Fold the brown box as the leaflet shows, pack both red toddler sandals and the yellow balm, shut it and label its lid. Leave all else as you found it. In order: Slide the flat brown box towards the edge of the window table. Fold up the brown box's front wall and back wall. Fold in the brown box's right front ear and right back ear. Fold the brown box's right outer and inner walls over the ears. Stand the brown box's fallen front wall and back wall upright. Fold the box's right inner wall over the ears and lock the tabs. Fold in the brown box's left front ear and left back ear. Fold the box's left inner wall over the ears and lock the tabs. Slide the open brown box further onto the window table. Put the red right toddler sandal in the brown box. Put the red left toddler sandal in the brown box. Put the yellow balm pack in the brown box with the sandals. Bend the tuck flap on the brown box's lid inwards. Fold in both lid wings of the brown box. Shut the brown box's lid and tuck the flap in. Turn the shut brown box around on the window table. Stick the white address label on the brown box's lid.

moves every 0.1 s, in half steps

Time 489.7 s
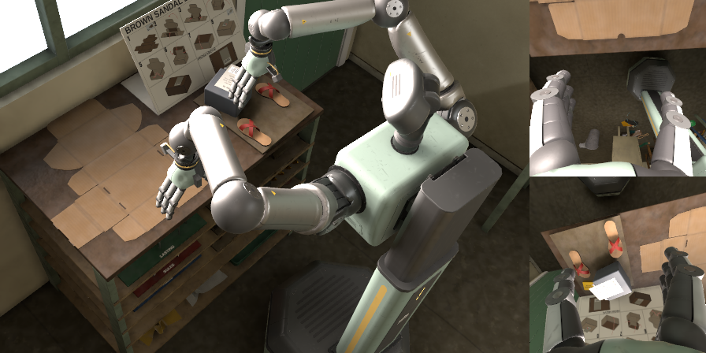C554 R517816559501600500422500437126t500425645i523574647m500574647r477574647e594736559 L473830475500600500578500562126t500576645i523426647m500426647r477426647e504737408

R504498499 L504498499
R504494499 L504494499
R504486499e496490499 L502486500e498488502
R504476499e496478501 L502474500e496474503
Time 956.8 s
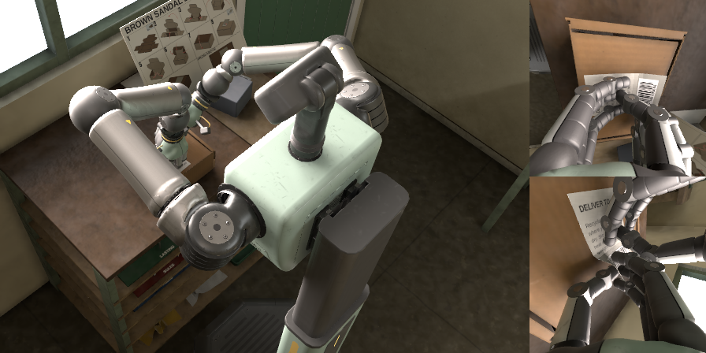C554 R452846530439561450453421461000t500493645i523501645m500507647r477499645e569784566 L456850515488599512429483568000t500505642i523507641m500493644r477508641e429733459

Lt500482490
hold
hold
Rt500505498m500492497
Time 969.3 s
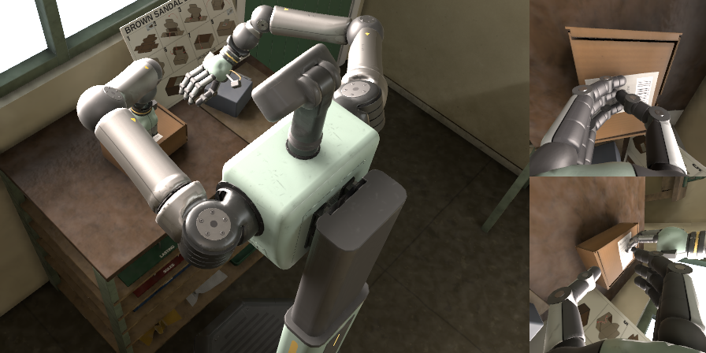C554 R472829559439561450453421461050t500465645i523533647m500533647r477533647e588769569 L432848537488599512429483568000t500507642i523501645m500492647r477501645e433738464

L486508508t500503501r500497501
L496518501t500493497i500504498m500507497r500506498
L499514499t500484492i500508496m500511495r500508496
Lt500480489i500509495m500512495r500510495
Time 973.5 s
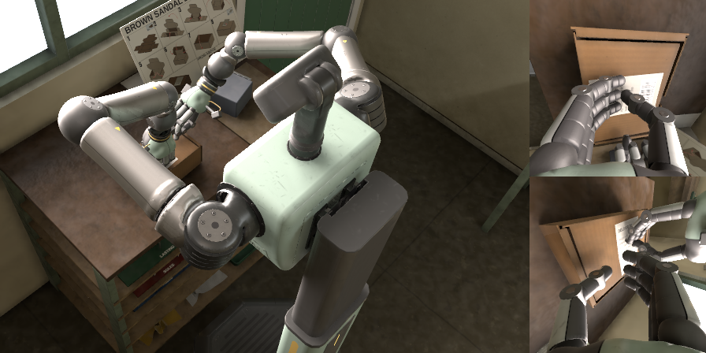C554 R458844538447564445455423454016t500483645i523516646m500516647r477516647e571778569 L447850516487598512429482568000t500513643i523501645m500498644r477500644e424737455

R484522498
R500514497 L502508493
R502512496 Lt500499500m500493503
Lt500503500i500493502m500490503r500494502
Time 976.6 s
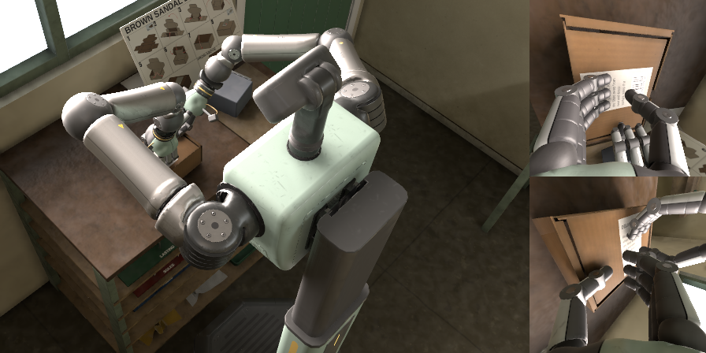C554 R457847538446564445456423453015t500483645i523516646m500516647r477516647e569780568 L446848519478596519428471563019t500520645i523482646m500483646r477483646e426736457

hold
Li500499501
R503510497 Lm500498501
Lr500498501
L499506499i500498501
Rt500486504 L497508500
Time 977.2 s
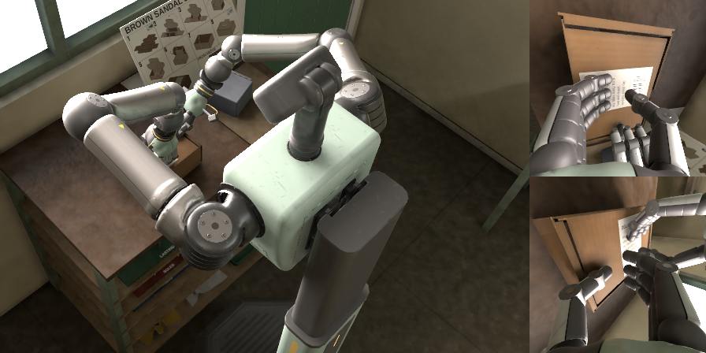C554 R457846538446564445456423453016t500483645i523516646m500516647r477516647e569780568 L446848519478596519428471563019t500520645i523483646m500483646r477483646e426736457

L487508507m500497501
L480508514r500497501
Rt500486503 L475508518i500497501
L474508519
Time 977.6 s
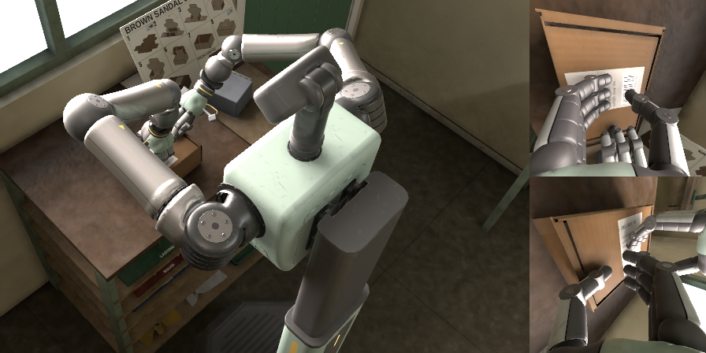C554 R457846538446564445456423453016t500482645i523516646m500516647r477516647e569780568 L443848522478596519428471563019t500520645i523483646m500483646r477483646e426737457

L473508518i500497502m500497502r500497502
Rt500487503 L474508516
L474508516
L473508518
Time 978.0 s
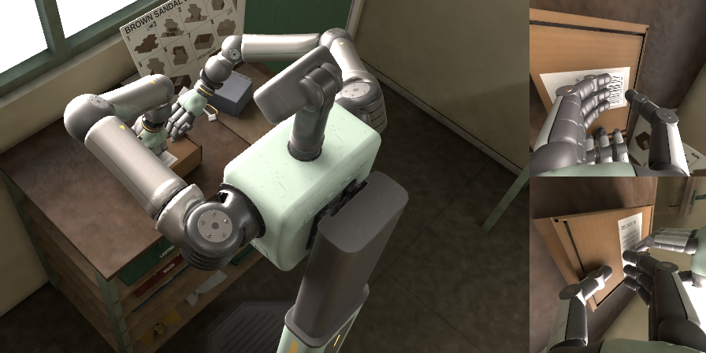C554 R457846538446564445456423453016t500482645i523516646m500516647r477516647e569780568 L438848527478596519428471563020t500520645i523482647m500481647r477481647e426738457

L471508519
L474510519
L475508518m500498500
L477508516
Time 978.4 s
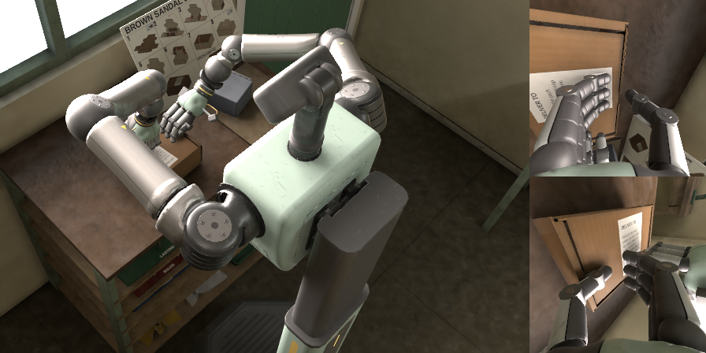C554 R457846538446564445456423453016t500483645i523516646m500516647r477516647e569780568 L433849531478596519428471563021t500520645i523481647m500481647r477481647e427739458

Rt500488503 L484508509i500499500m500499500r500499500
L493508501
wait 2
Rt500488502 L497508497
L497510497m500500501
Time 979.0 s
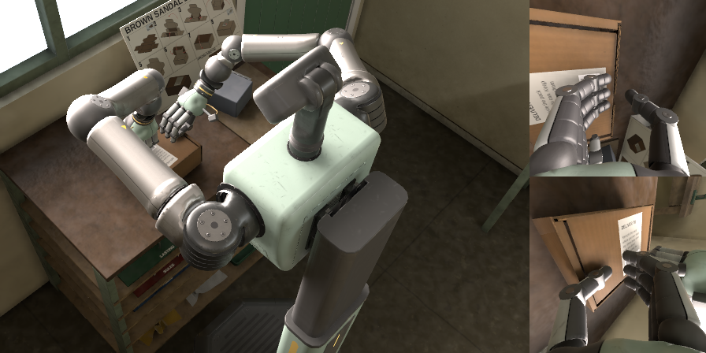C554 R457846538446564445456423453016t500483645i523516646m500516647r477516647e569780568 L431849532478596519428471563020t500520645i523482647m500481646r477482647e427739459

L497512497
L499512496i500498500
Rt500489503 L500514494
L507514487m500497501
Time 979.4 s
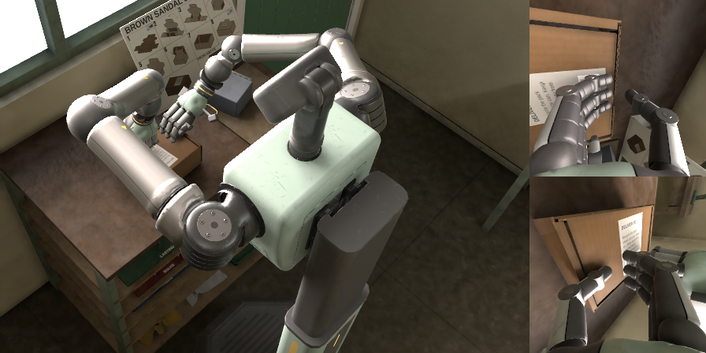C554 R457846538446564445456423453016t500482644i523516646m500516647r477516647e569780568 L431849532478596520428470563017t500520645i523484646m500485646r477484646e427740459

L518514481i500496502m500495502r500496502
L523512475i500494502r500494502
L526512472i500492503m500491503r500491503
L528514474i500491503m500489503r500490503
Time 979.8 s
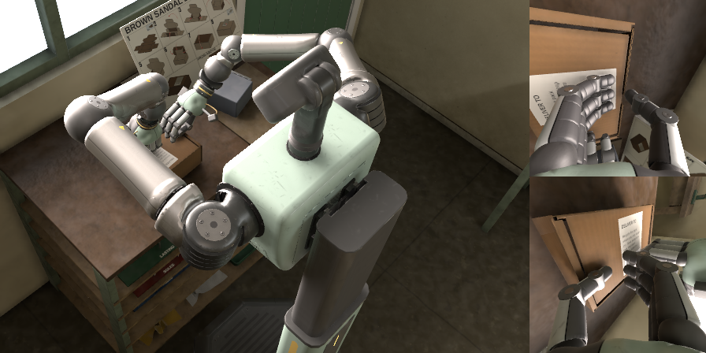C554 R457847538446564445456423453016t500483644i523516646m500516647r477516647e569780568 L435850529477595520428470563014t500520645i523487645m500488645r477487645e426739458

Rt500489504 L528514474i500489504m500488503r500489504
L528516474i500488504m500487504r500488504
L528516474i500487504m500486504r500487504
L529516473i500486505m500485504r500485504
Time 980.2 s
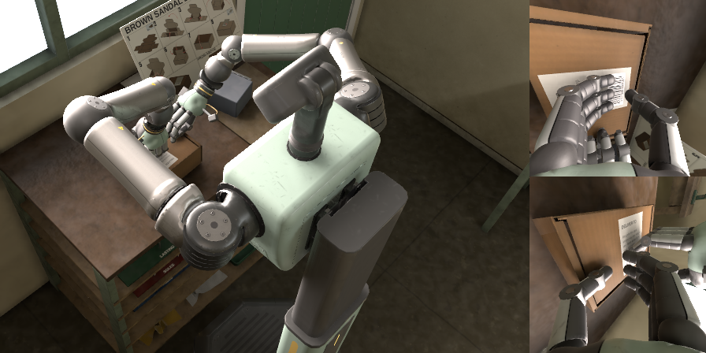C554 R457847538446564445456423453016t500483645i523516646m500516647r477516647e569780568 L440849525477595520428469563015t500520645i523487645m500487645r477487645e426739457

L529516473i500485505m500484504r500484504
L528516471i500485505m500483505r500484505
L526518472i500484505m500483505r500483505
L519518479i500483505m500483505
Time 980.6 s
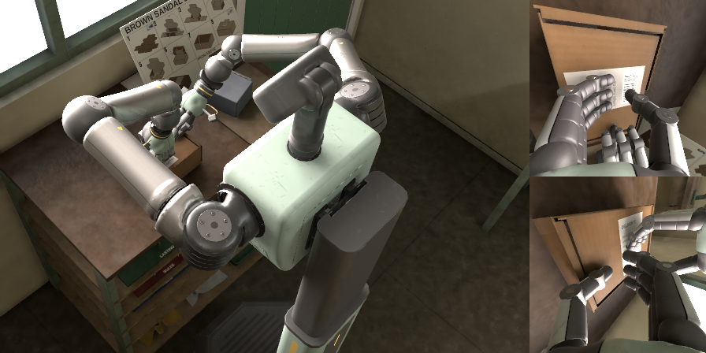C554 R457847538446564445456423453015t500483645i523516646m500516647r477516647e569780568 L444849522477595521428469563017t500520645i523486645m500485645r477485645e426738457

Li500482505m500482505r500483505
Lm500482504r500483504
L507522487i500482504m500482504r500482504
Rt500488503 L500500497500500500500t500501500i500480504m500480504r500481504
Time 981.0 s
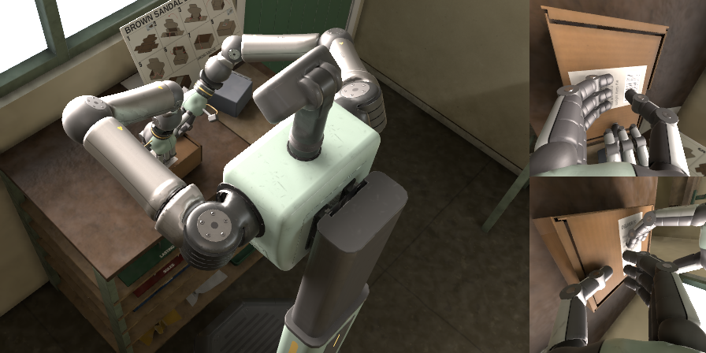C554 R457847538446564445456423453015t500483645i523516646m500516647r477516647e569780568 L445849521477595520428469563018t500520645i523485646m500484646r477484646e426738457

L503504494499500499500t500505500i500475503m500476503r500476503
L507514487497500497500t500508500i500475501m500476501r500476501
L512514483t500509500i500476500m500476500r500477500
L509508486i500477500m500478500r500478500
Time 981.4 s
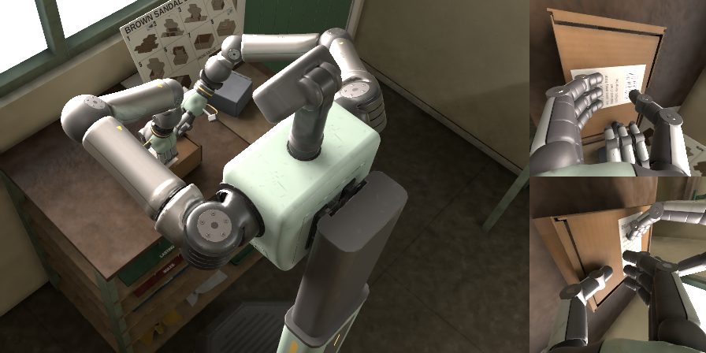C554 R457847538446564445456423453015t500483645i523516646m500516647r477516647e569780568 L445847521478595520428470563041t500527645i523468647m500468647r477468647e426737456

L502498487497502500500
L499486487i500486500m500487500r500488500
L495474489i500494500m500495500r500495500
L495468491i500510500m500510500r500508500
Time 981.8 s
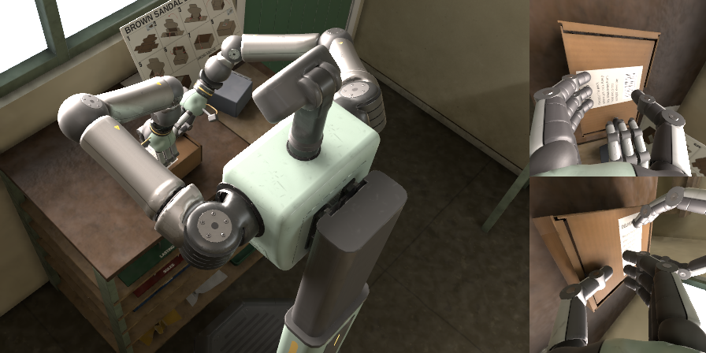C554 R457847538446564445456423453015t500483645i523516646m500516647r477516647e569780568 L445843519478596519429471564058t500529645i523454648m500454647r477455647e425735455

L496480493i500517499m500516499r500515499
L499492496i500516499m500516499r500516499
Rt500487502 Li500510499
Li500505500
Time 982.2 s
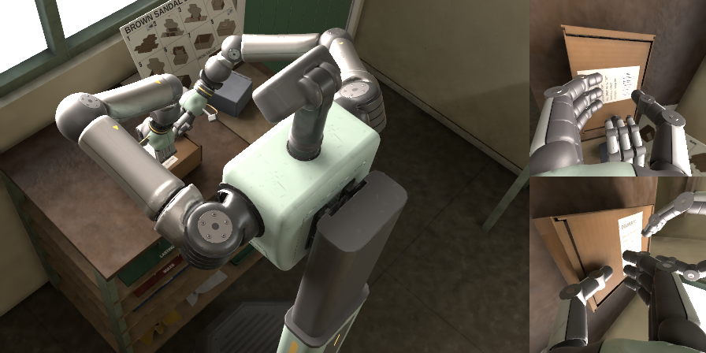C554 R457847538446564445456423453016t500483644i523516646m500516647r477516647e569780568 L444841519478596519428471564041t500529645i523470647m500470647r477470647e424733454

hold
Rt500488503
R504500496t500484503i500504500m500504500r500504500 L492492488t500504500i500497500m500497500r500497500
R507484499t500480502i500507500m500507500r500507500 L474478472t500508500i500493500m500493500r500493500
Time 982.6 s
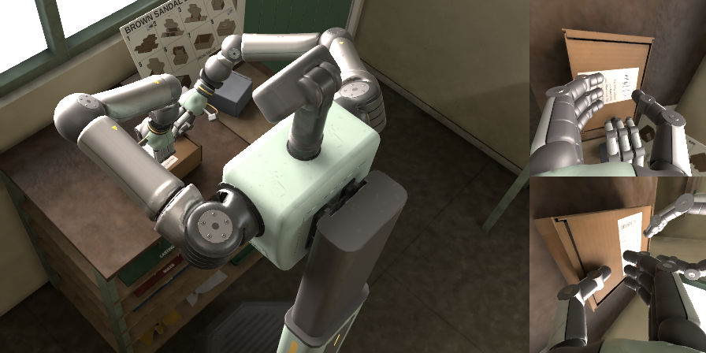C554 R458846538446564445455424453021t500479645i523517646m500518647r477518647e569779568 L443840517478596519429471564043t500531645i523471647m500470647r477470647e424733453

R508470503t500476501i500510500m500510500r500510500 L463468461t500511500i500490500m500490500r500490500
R507462502t500476499i500512500m500511500r500511500 L460464455t500512500i500488500m500489500r500488500
R521458502i500512500m500512500r500512500 L462466451t500513500i500488500m500488500r500488500e473472443
R551460504t500495499i500512500m500512500r500512500 L463472447t500513500i500488500m500488500r500488500e475476441
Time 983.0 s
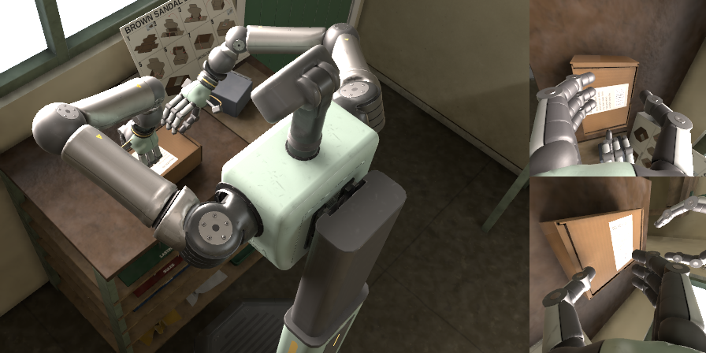C554 R462838540447565445455424454058t500455645i523530647m500530647r477530647e573776569 L434832508478596519428471563068t500544645i523458647m500458647r477457647e418727441

R571462508i500512500m500512500r500512500 L462474442t500510500i500490500m500490500r500490500e474480434
R573462508t500501500i500511500m500511500r500511500 L462474442t500507500r500494500
R573462508 L461474441
R572464506 L461476441
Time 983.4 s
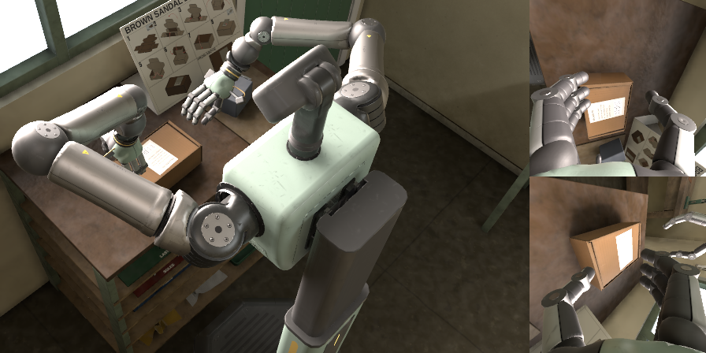C554 R478830542446565446455424453068t500456645i523542647m500542647r477542647e589770569 L425827495478596519429471564084t500551645i523450647m500450647r477450647e412723426

R572464506 L461476441
R572462506 L461474441
R556470504 L470480454
R525486501 L488492478
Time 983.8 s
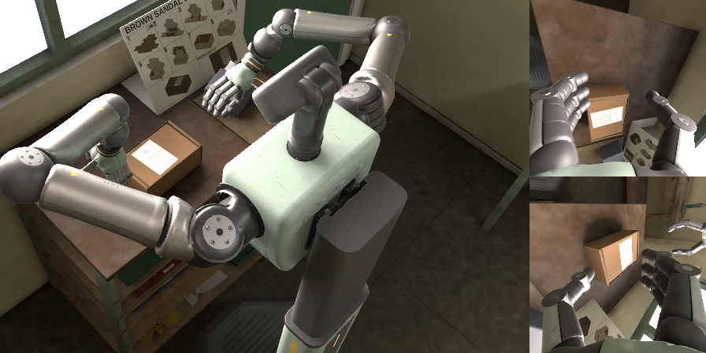C554 R491823543446565446455424453069t500456645i523543647m500543647r477542647e603764566 L418822485478596519428471563084t500552645i523450647m500450647r477450647e409722410

hold
hold
hold
L502498496
